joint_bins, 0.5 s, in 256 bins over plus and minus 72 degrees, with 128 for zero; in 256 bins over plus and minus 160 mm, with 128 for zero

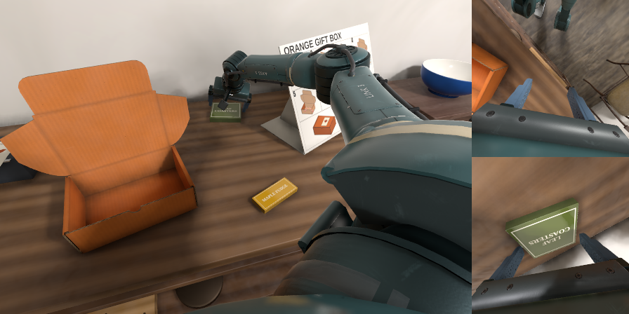R joints 89 56 -105 55 -99 49 -124, 627 -556 35, 46 -24 -85, 71 67 19, 110. L joints 94 40 -84 106 -81 97 -109, 427 146 137, -6 -2 -100, -9 100 -2, 70. Torso joints 333. Base. Head -45 42. Camera 88 -59 448, 53 -52 -67, -71 -71 0

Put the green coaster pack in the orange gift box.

128 117 124 118 124 136 127 255 128 128 128 128 128 128 128 162 128 128 128 128 128 128
